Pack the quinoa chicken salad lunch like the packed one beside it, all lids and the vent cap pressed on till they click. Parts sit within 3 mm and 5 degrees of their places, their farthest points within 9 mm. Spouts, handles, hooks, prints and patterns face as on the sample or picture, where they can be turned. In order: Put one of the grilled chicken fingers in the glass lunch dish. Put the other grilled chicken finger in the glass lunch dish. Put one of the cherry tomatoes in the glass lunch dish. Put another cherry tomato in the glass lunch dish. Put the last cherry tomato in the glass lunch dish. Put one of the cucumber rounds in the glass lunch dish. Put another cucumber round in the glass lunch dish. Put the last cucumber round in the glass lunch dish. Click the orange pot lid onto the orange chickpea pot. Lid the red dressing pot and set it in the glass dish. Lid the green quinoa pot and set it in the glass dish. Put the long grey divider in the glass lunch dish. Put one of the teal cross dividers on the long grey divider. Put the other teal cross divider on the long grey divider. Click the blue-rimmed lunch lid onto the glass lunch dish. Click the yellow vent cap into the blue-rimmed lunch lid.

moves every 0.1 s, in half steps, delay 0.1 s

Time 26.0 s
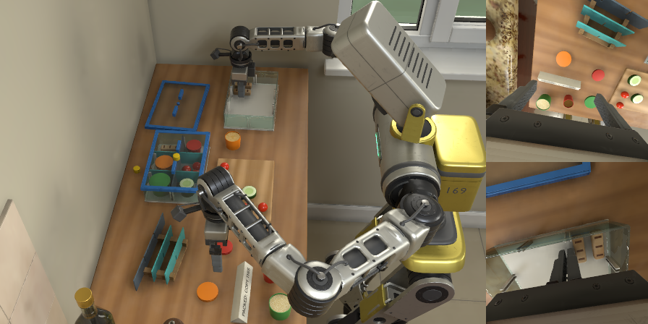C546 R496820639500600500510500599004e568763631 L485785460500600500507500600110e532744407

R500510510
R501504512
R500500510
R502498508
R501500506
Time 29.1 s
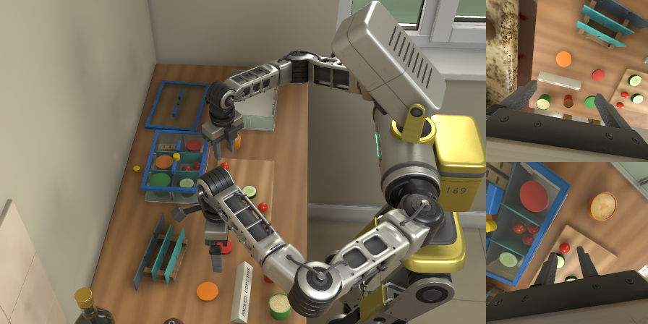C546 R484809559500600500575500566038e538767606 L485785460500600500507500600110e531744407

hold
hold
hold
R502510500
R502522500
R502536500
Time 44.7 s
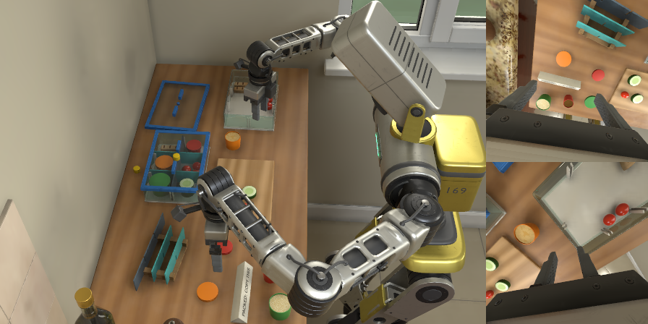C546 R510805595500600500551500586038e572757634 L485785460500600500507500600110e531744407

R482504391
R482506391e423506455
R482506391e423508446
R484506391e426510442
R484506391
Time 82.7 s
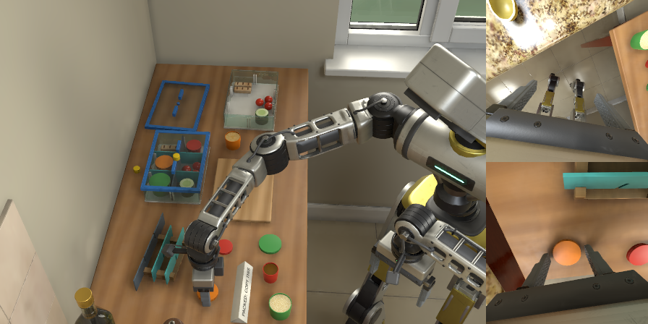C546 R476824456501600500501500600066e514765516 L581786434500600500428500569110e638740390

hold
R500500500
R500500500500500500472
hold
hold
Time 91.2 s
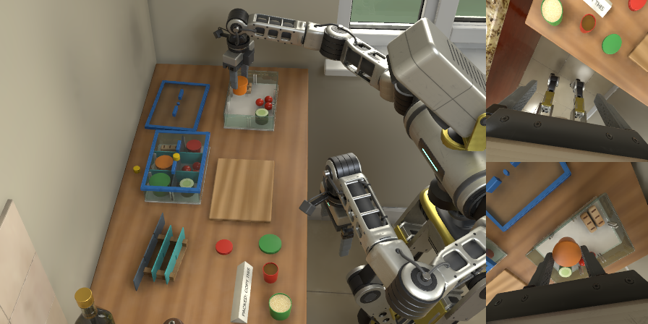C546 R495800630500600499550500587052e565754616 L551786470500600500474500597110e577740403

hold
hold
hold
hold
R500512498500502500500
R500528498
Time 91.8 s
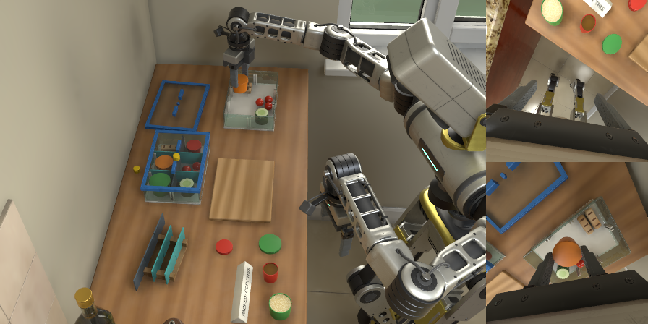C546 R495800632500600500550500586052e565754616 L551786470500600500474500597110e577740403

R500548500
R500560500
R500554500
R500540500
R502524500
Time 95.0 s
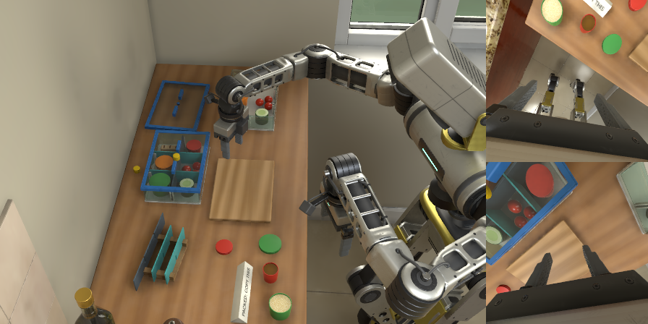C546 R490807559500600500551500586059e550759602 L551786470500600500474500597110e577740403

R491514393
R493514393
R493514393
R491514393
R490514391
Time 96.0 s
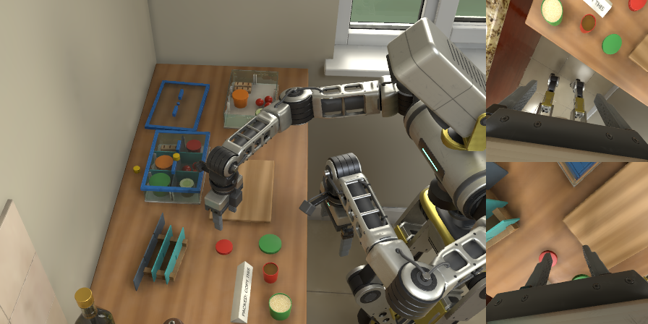C546 R486814502500600500550500586059e533763558 L551786470500600500474500597110e577740403

R495508437
R497504462
R498502482
hold
hold
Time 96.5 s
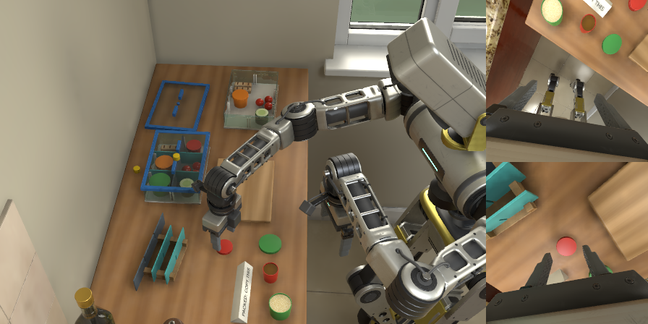C546 R485816489500600500550500586059e534762542 L551786470500600500474500597110e577740403

hold
R500508500
R500518498
R500530498
R498536500
R500532500
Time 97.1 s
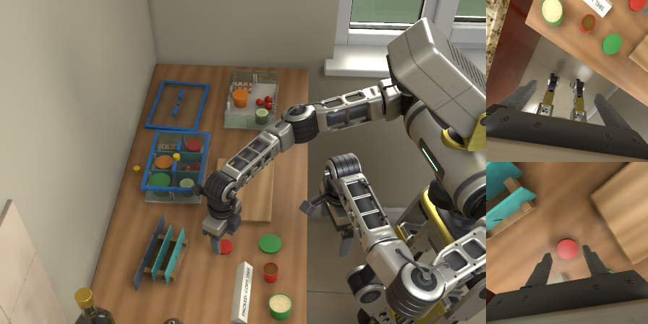C546 R485820489500600500550500586059e534764542 L551786470500600500474500597110e577740403

R500522500
R500512500
hold
R500502500
R500502500500500500471
hold
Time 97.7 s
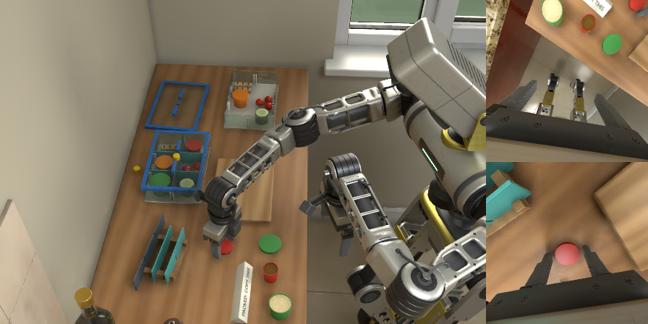C546 R485825489500600500550500586059e535766541 L551786470500600500474500597110e577740403

R500500500
hold
hold
hold
hold
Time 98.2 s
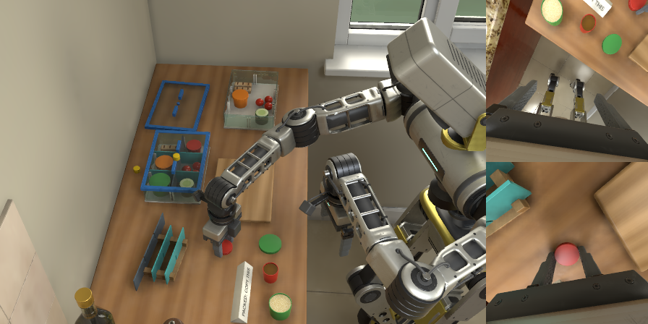C546 R485825489500600500550500586044e535766541 L551786470500600500474500597110e577740403

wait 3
R500488500 L510500498
R502474500 L523500494
R514456490500504500500 L546498487
R531444476500508498500 L565498480
R552446459500510498500 L575500478
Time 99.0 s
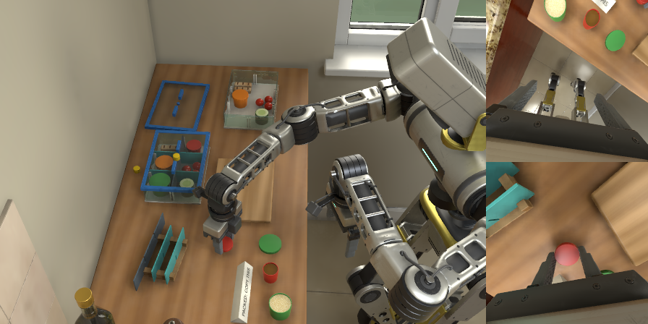C546 R486820489500600500551500586044e534764542 L556786469500600500474500597110e579740400

R570458448500512500500 L571500481
R579470442500512500500 L554500485
R580474440500512498500 L535500490
R575478443500512498500 L516500496
R564482452500512500500 L504500499
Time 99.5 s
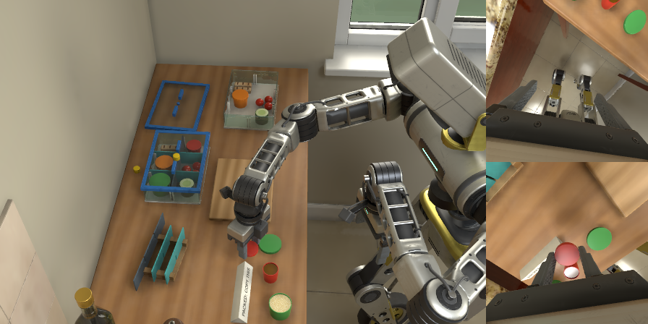C546 R504809475500600500560500580044e534762540 L572786464500600500474500597110e585740394

R545488464500508500500
R528492479
R512496491500502498500 L500500500
hold
hold
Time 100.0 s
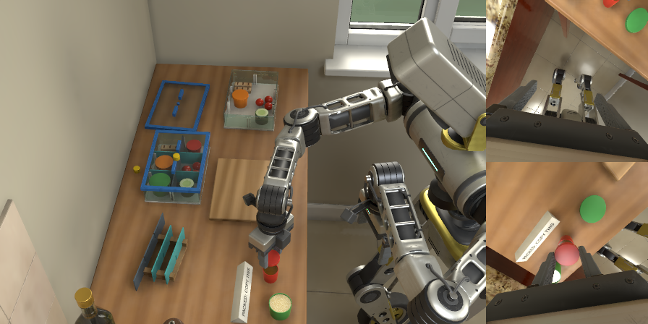C546 R514806467500600500564500576044e535761535 L572785464500600500474500597110e585740393

R500512498
R501524496
R501534496500500502500
R499536496
R500530498
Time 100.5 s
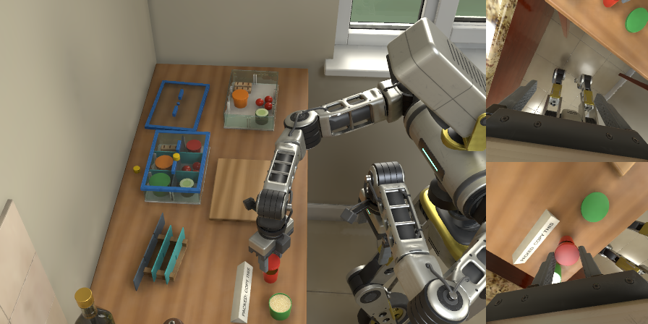C546 R514810466500600500565500576044e536763535 L572785464500600500474500597110e585740394

R500522500
R498518500
R498516500
R500518500
R500518500
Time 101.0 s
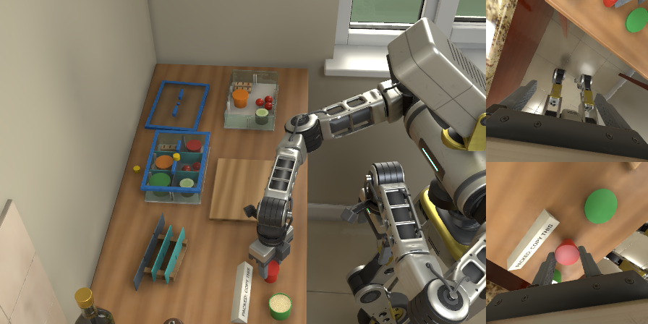C546 R514816466500600500565500576044e537766535 L572785464500600500474500597110e585740394

hold
R502516500
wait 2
R502520500
R502522500
hold
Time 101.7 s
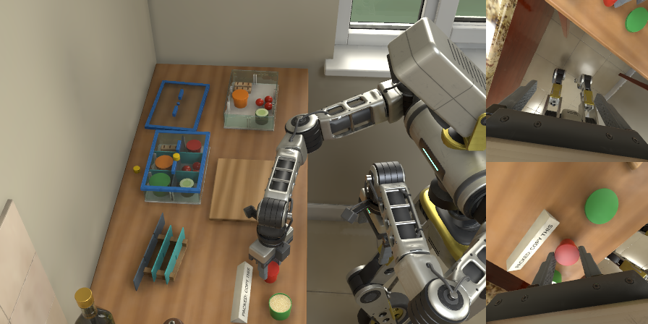C546 R514816466499600500565501576044e537766535 L573785464500600500474500597110e585740394

hold
R502508500
R502492501
R502460510
R502428524
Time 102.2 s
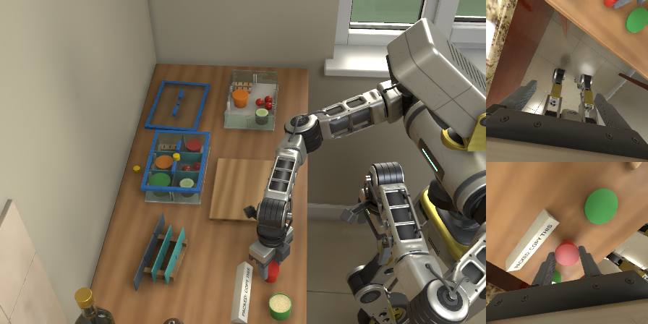C546 R514815466500600500565500576044e536766535 L572786464500600500474500597110e585740393

R503428555
R504444585
R504454602e486464604
R506454601e493460600
R506456595e502456594 Le500498500
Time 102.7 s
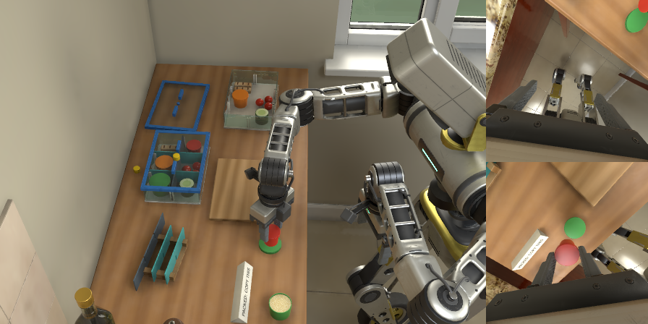C546 R515799485499600500565501576044e533759552 L572786464500600500474500597110e585740393

R506462585e506462583
R503474563
R501482539
R500492516
R501498504
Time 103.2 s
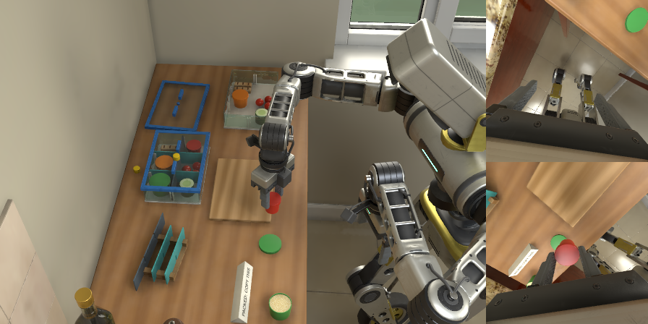C546 R516792502500600500565500576044e534752570 L572785464500600500474500597110e585740394

hold
R500500500
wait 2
B498500498
B496500497
B494500495
B493500494
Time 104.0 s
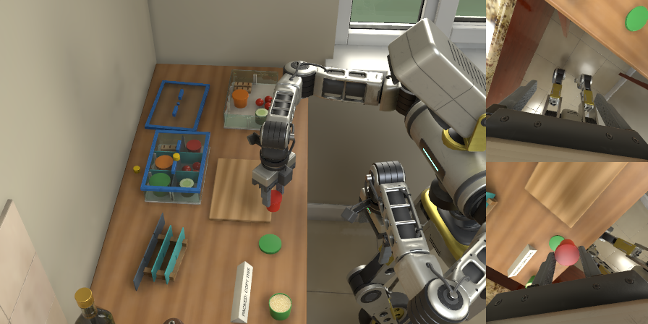C546 R517792503500600500565500576044e535751571 L573785465500600500475500597110e585740394

B491500493
B491500493
B490500492
B490500492
B489500491
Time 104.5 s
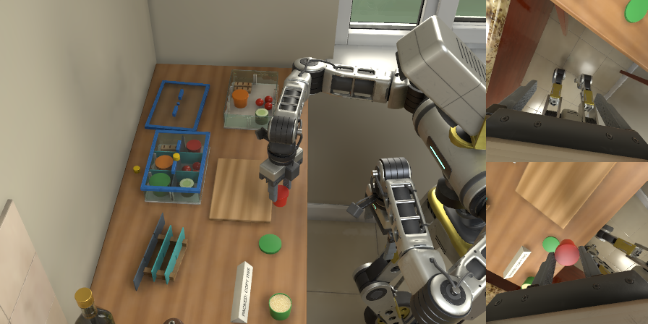C546 R521792507500600500567500574044e541751575 L576785467500600500477500597110e587740396

B490500491
B490500492
B491500493
B492500493
B493500494
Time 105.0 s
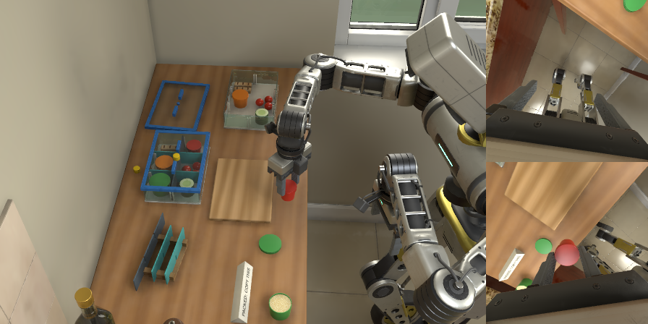C546 R527792512500600500570500572044e549751579 L581785470500600500480500598110e589740399

B494500495
B496500497
hold
B499500499
B498500498
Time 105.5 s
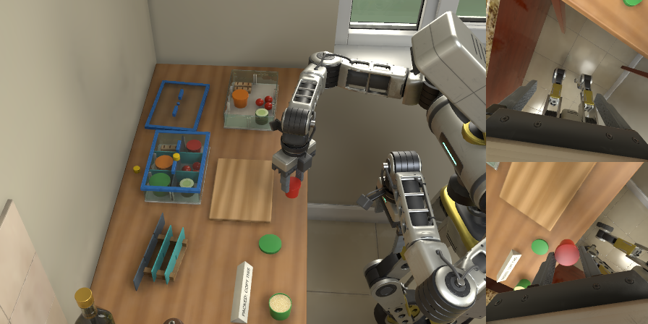C546 R529792514500600500571500571044e552751581 L583785472500600500482500598110e590740401

B496500497
B495500496
B493500494
B491500493
B490500492
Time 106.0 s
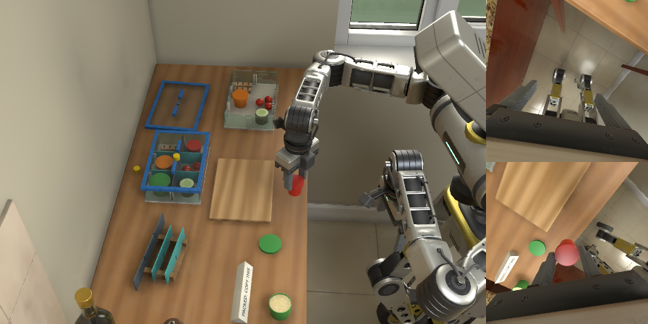C546 R531792516500600500571500570044e555751583 L584785473500600500483500599110e591740402

B490500492
B490501492
B491501493
B492500493
B494500494
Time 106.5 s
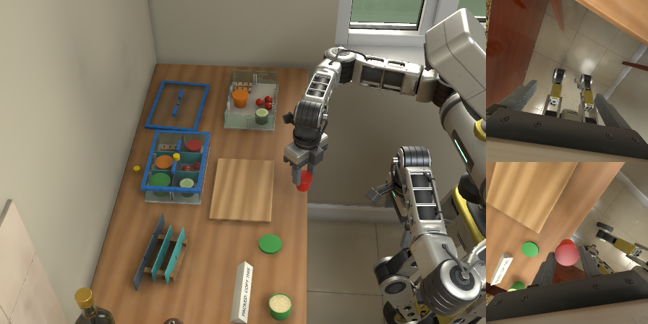C546 R537792520500600500574500568044e563751586 L589785476500600500486500599110e593740404

B496500496
B498500498
hold
B501500500
B503500500
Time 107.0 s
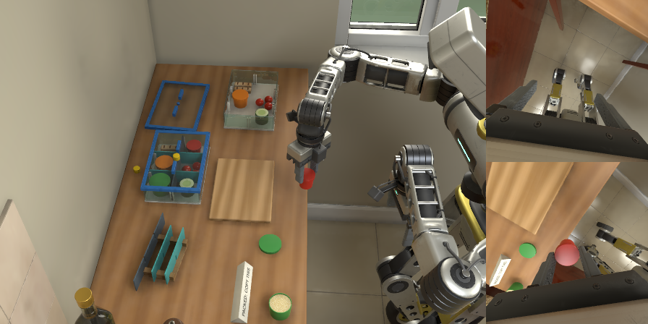C546 R539792522500600500574500567044e566751587 L590785477500600500487500599110e593740405

B504500499
B506500499
B507500499
B508500499
B509500498
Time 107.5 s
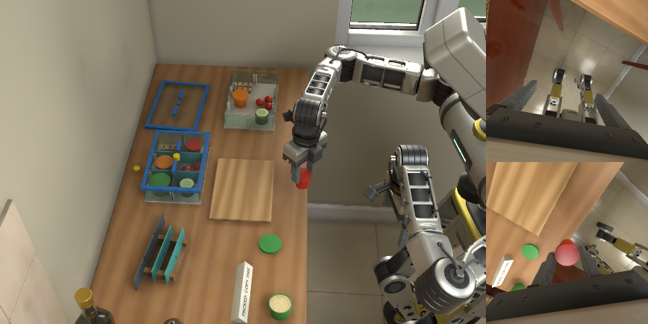C546 R537792522500600500574500567044e563751587 L587785476500600500487500599110e591740405

B510500498
B510500498
B510500498
B510500498
B510500498
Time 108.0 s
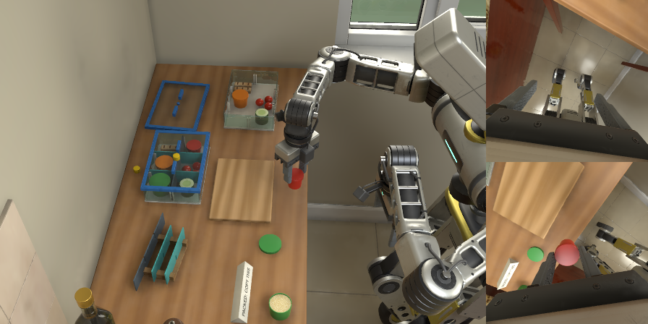C546 R532792522500600500575500566044e559751587 L582785476500600500488500599110e585740405

B510500499
B510500499
B509500499
B508500498
B506500498
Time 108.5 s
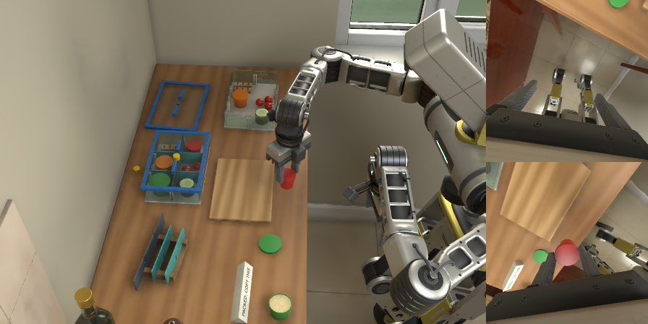C546 R526792522500600500575500566044e554751587 L576785476500600500488500599110e579740404

B505500499
B504500500
hold
hold
B502500499
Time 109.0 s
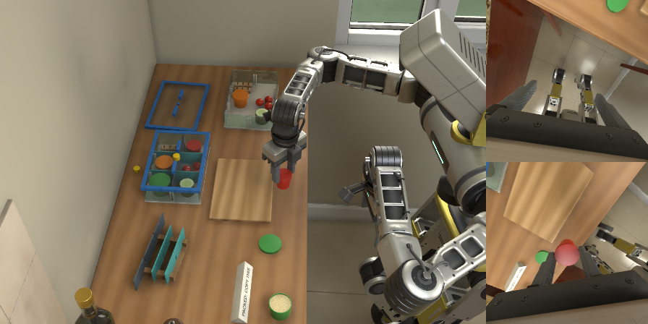C546 R524792522500600500576500566044e552751587 L574786476500600500489500599110e576740404

B504500499
B507500499
B508500499
B509500498
B509500498
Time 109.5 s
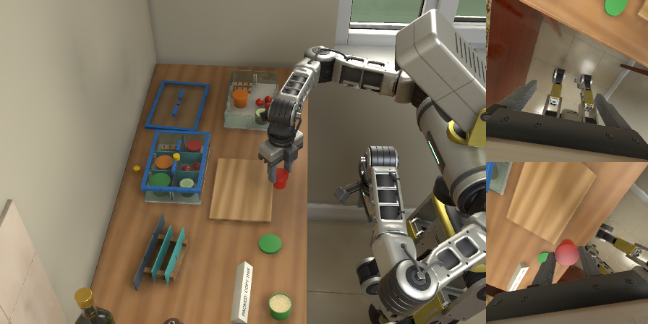C546 R521792522500600500576500565044e550751587 L571785476500600500489500599110e574740404

B508500498
B507500499
hold
hold
hold
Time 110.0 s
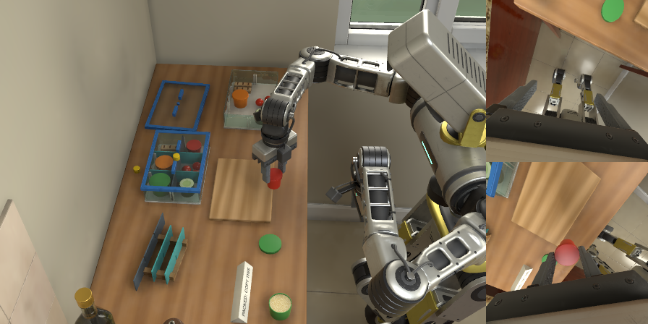C546 R518792522500600500576500565044e546751587 L567786476500600500490500599110e569740404

hold
hold
R499500513
R499502531
R500504560
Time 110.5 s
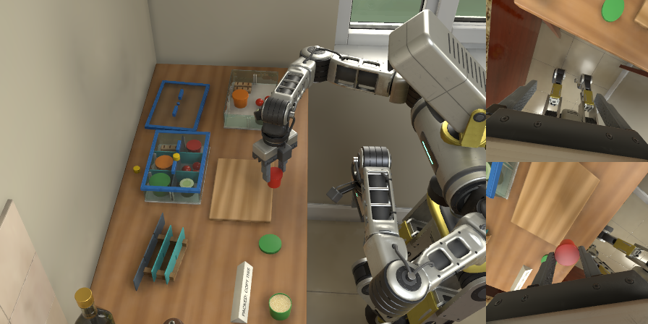C546 R518792523500600500576500565044e547751588 L568785476500600500490500599110e569740404

R498506585
R498506603
R498506612
R499506613
R497506614
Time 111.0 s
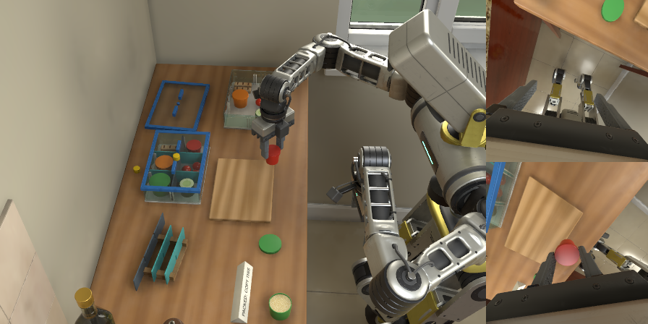C546 R517793549500600500576501565044e557753605 L568785476500600500490500599110e569740404

R497508616
R497508616502502500500
R497506614
R497506614
R499508613500500500500
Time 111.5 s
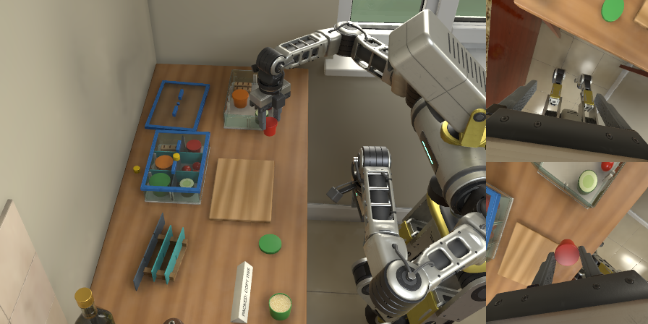C546 R517795579500600500577500564044e572754620 L568785476500600500490500599110e569740404

R499508613
R497506614
R497506614
R497508614
R497506614
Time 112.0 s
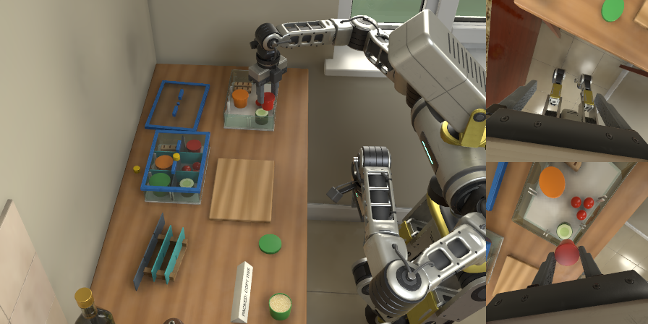C546 R516797610500600500577500564044e584754627 L568785476500600500490500599110e569740404

R497506616
R499506613502502500500
R499508605
R498506595e486494495
R496504569e485492496
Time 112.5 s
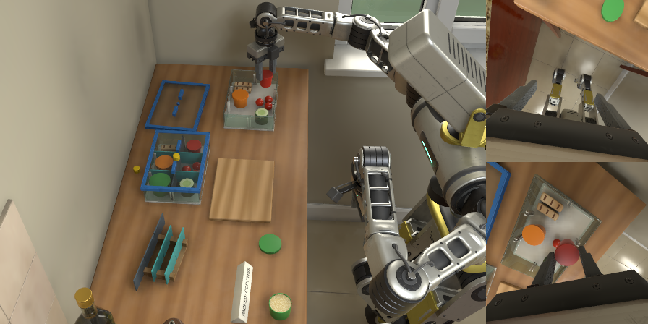C546 R515799639500600500577500564044e586754628 L568785476500600500490500599110e569740404

R496502542
R498500519
hold
hold
hold
R500512502
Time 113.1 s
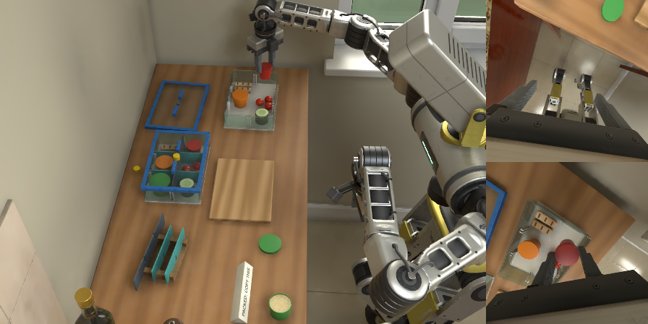C546 R515800647500600500577500564044e584753627 L568785476500600500490500599110e569740404

R503528503
R503550503498502500500
R502560500
R500554500
R500540500
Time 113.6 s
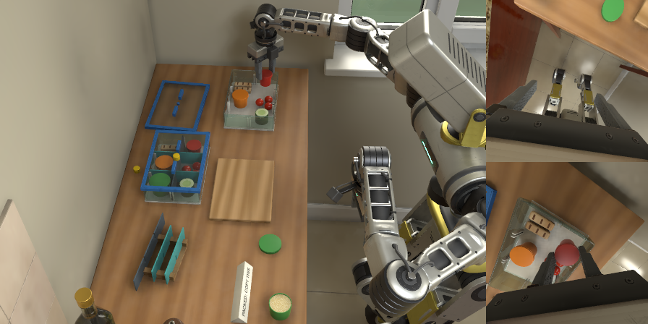C546 R515809648500600499578500563044e584755627 L568785476500600500490500599110e569740404

R500524500
R500512500
hold
R500502500500500500510
R500500500500500500504
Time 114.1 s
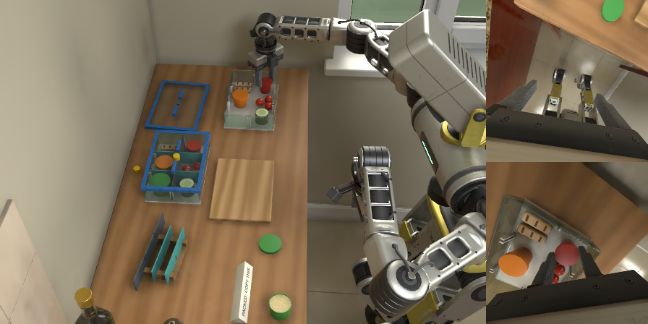C546 R515815648500600499578500563044e584757627 L568785476500600500490500599110e569740404

hold
hold
hold
hold
R500492500 L488506503500500500463
R500478500 L475514508
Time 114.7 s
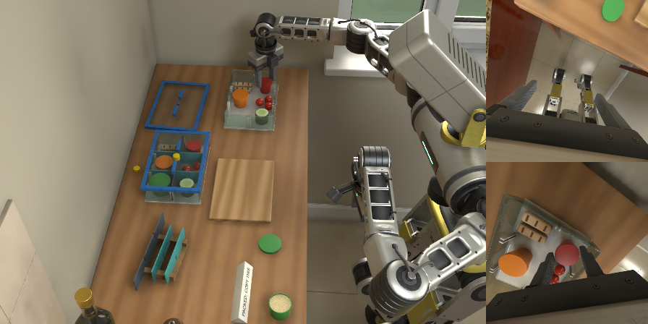C546 R515815648500600499578500563048e584757627 L568786476500600500490500599110e569740404

R500458500 L452528514500498500500
R500440500 L433540520500496500500
R500422500 L417550524500496500500
R500412500 L410554526
R500416500 L406554527500496502500
